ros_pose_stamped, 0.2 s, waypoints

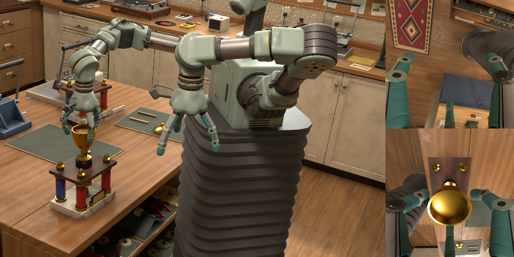R 543 -82 279, 0 0 -100, 27 -96 0, 89, tips 0 -53 146, 46 27 146, -45 27 146. L 327 365 455, 0 0 -100, 0 -100 0, 142, tips 0 82 147, 71 -41 147, -71 -41 147. Base. Camera 664 1471 1019, -28 -87 -41, -96 27 9
right_pose: {position: {x: 0.5428, y: -0.0821, z: 0.2786}, orientation: {x: 0.990, y: 0.138, z: -0.001, w: 0.001}}
right_gripper: {position: 0.0892}
right_thumb: {thumb_x: 0.0000, thumb_y: -0.0525, thumb_z: 0.1463}
right_index: {index_x: 0.0457, index_y: 0.0266, index_z: 0.1464}
right_middle: {middle_x: -0.0453, middle_y: 0.0265, middle_z: 0.1461}
left_pose: {position: {x: 0.3267, y: 0.3647, z: 0.4549}, orientation: {x: 1.000, y: 0.000, z: -0.001, w: 0.001}}
left_gripper: {position: 0.1421}
left_thumb: {thumb_x: 0.0000, thumb_y: 0.0820, thumb_z: 0.1466}
left_index: {index_x: 0.0711, index_y: -0.0410, index_z: 0.1465}
left_middle: {middle_x: -0.0711, middle_y: -0.0410, middle_z: 0.1465}
base: {forward: 0.0000, left: 0.0000, turn_left: 0.000}

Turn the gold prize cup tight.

right_pose: {position: {x: 0.5430, y: -0.0820, z: 0.2785}, orientation: {x: 0.875, y: 0.484, z: -0.001, w: 0.002}}
right_gripper: {position: 0.0895}
right_index: {index_x: 0.0463, index_y: 0.0274, index_z: 0.1465}
right_middle: {middle_x: -0.0454, middle_y: 0.0268, middle_z: 0.1460}
left_pose: {position: {x: 0.3268, y: 0.3647, z: 0.4549}, orientation: {x: 1.000, y: 0.000, z: -0.001, w: 0.001}}
